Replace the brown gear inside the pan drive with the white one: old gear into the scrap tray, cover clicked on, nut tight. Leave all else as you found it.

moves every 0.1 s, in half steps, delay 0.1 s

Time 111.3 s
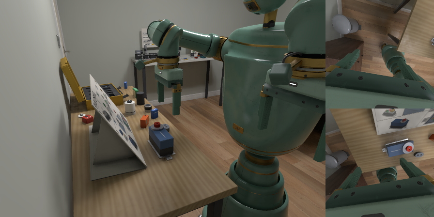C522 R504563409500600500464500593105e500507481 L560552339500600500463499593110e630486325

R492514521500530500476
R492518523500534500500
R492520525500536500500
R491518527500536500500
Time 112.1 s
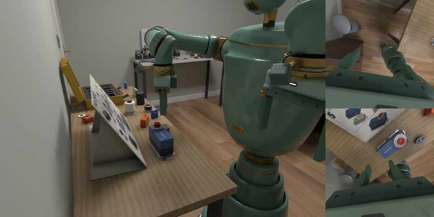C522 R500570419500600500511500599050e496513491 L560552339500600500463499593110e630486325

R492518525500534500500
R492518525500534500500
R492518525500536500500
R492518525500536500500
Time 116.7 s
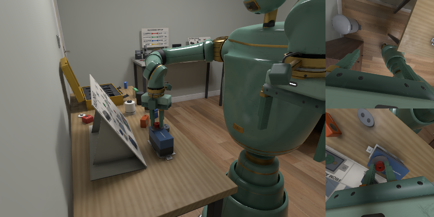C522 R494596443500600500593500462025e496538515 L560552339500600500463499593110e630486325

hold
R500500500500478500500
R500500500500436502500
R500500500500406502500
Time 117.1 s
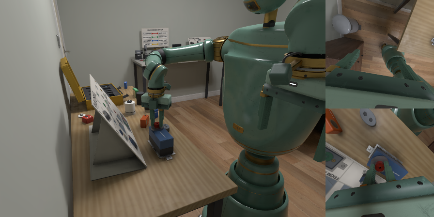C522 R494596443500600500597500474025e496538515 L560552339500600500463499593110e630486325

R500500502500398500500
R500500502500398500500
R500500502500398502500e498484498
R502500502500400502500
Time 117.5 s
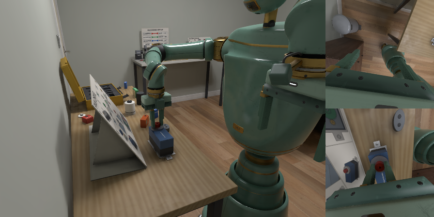C522 R494596443500600500588500548025e495532515 L560552339500600500463499593110e630486325

R502500500500398502500
R502500500500398500500
R502500502500398500500
R502500502500398502500
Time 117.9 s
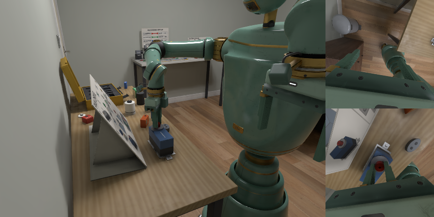C522 R494596443500600500530500595025e495528514 L560552339500600500463499593110e630486325

R502500502500398500500
R502500502500398500500
R502500502500398500500
R502500502500420500500
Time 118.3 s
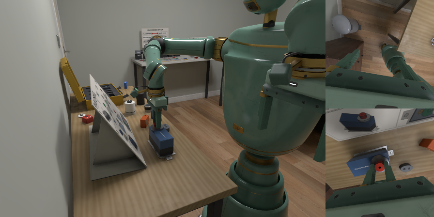C522 R494596443500600500456500590025e495524513 L560552339500600500463499593110e630486325

R502500502500462500500
hold
hold
R502500502498500500510
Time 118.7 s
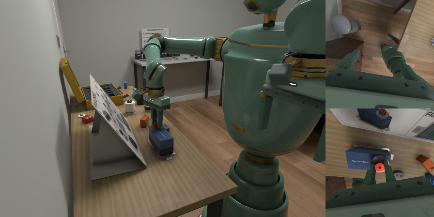C522 R494596443500600500433500575025e495521512 L559552339500600500463499593110e630486325

R502500502498508500500
R502500500500546500500
R500498500500588500500
R500498498500608500500
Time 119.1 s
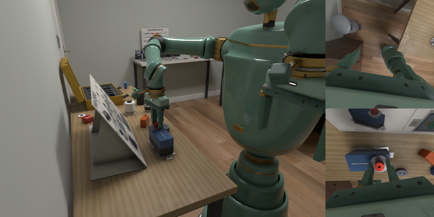C522 R494596443500600500452500588035e495522513 L560552339500600500463499593110e630486325

R500500500500614498500
R500500500500612500500e500530504
R500498500500610500500
R502498500500610500500
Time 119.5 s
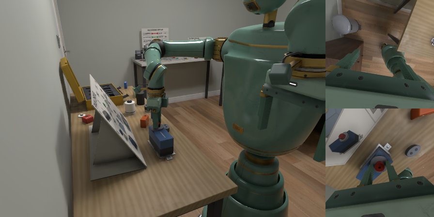C522 R494596443500600500533500594035e495527514 L560552339500600500463499593110e630486325

R500500500500612500500
R500500500500612500500
R500500502500612500500
R500500502500610500500
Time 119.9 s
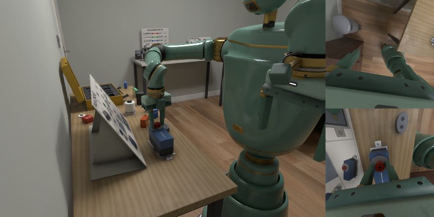C522 R494596443500600500592500538035e495532515 L560552339500600500463499593110e630486325

R500498500500610500500
R500498500500610500500
R502500500500612500500
R502500500500612500500
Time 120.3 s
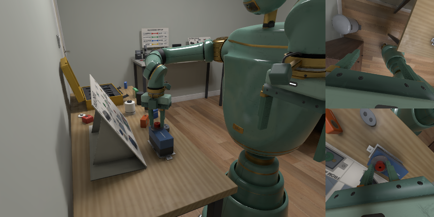C522 R494596443500600500590500457035e496537515 L560552339500600500463499593110e630486325

R500500500500612500500e506534499
R500500500500610500500
R502500500500610500500
R500498500500610500500
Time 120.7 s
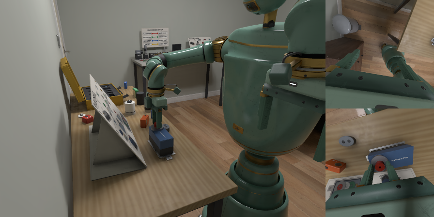C522 R494596443500600500529500404035e497544515 L560552339500600500463499593110e630486325

R500498500500612500500
R502500500500610498500e504518496
R502500500500610498500e502504498
R500500500500610500500e500498498
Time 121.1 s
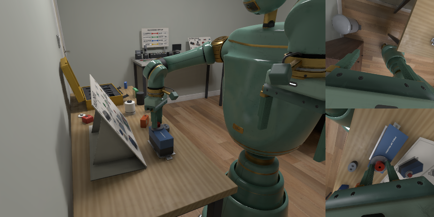C522 R494596443500600500449500414035e498549515 L560552339500600500463499593110e630486325

R500500502502612500500e500500500
R502500502500610498500e500504500
R500498500500610498500
R500500500500612500500
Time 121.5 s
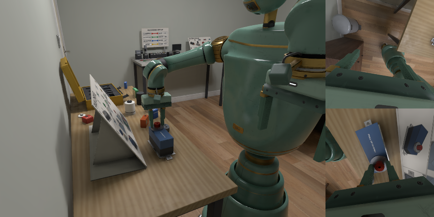C522 R494596443500600500402500481035e498550515 L560552339500600500463499593110e630486325

R500500500500604500500
R502500500500564500500
R502498500500524500500
R500498500
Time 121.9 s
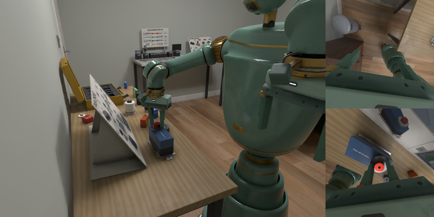C522 R494596443500600500408500540035e500555514 L560552339500600500463499593110e630486325

hold
R500500500500498500465
hold
hold
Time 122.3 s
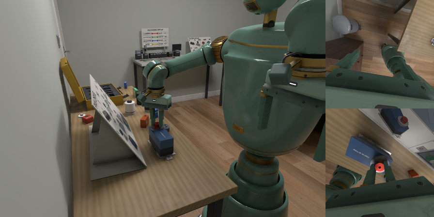C522 R494596443500600500408500540023e500555514 L560552339500600500463499593110e630486325

hold
R500498502500492500500
R500498502500454500500
R500498500500412502500
R500498500500392502500
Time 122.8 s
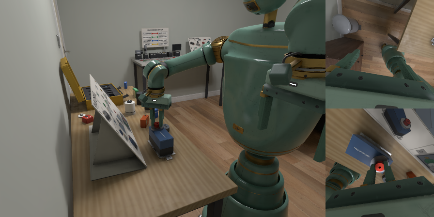C522 R494596443501600500403501526023e499553514 L560552339500600500463499593110e630486325

R500498500500390500500
R500498502500390502500
R500498502500388502500
R500498502500388502500
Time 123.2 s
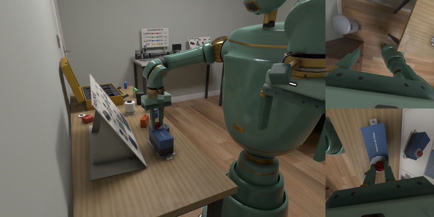C522 R494596443500600500415500448023e497547515 L560552339500600500463499593110e630486325

R500500500500388502500
R500500500500388502500
R500500500500390502500
R500500500500390502500
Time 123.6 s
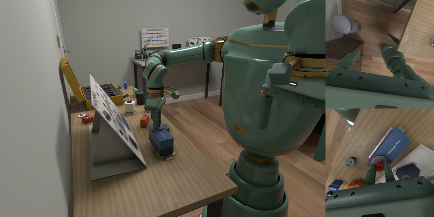C522 R494596443500600501483501402023e496540515 L560552339500600500463500593110e630486325

R500500502498390500500
R500500502498388500500
R500500500498388502500
R502500500498390502500
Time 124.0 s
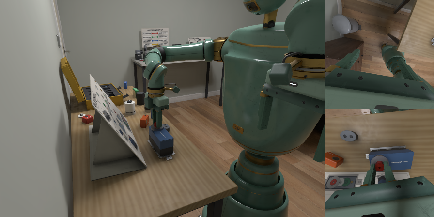C522 R494596443500600500561500421023e495534515 L560552339500600500463499593110e630486325

R502500500500388500500
R502500500500390500500
R502500502500388500500
R502500502500388500500
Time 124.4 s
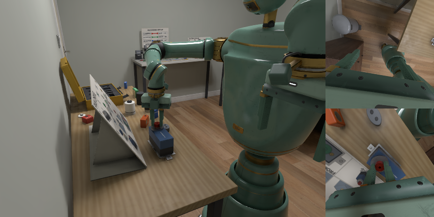C522 R494596443500600500600500492023e495529514 L559552339500600500463499593110e630486325

R502500502500390500500
R502500500500390500500
R502500500498388500500
R502500500498388500500
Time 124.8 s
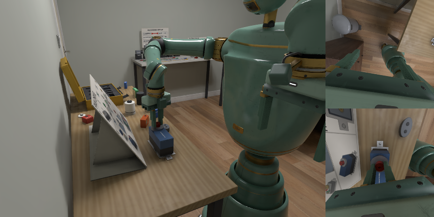C522 R494596443500600500573500569023e495524513 L559552339500600500463499593110e630486325

R502500502500388500500
R502500502498388500500
R502500500498390500500
R502500500500388500500
